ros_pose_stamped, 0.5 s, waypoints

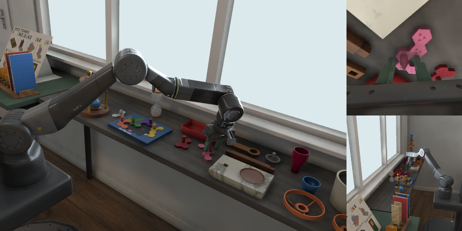R 574 -478 27, 19 28 -94, -82 57 0, 36. Base. Camera -320 -842 604, 77 48 -43, 57 -82 9
pose: {position: {x: 0.5737, y: -0.4781, z: 0.0273}, orientation: {x: -0.456, y: 0.873, z: 0.081, w: 0.154}}
gripper: {position: 0.0360}
base: {forward: 0.0000, left: 0.0000, turn_left: 0.000}

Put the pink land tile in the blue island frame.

pose: {position: {x: 0.5736, y: -0.4779, z: 0.0274}, orientation: {x: -0.456, y: 0.873, z: 0.081, w: 0.154}}
gripper: {position: 0.0000}
